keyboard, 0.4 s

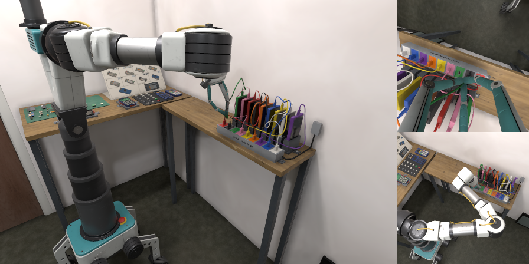R 120 377 899, 33 94 6, -42 9 90, 0, tips 0 -3 201, 5 4 201, -7 6 200. Base. Camera 1358, 0 47 88, 100 0 0

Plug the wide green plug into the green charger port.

> z7
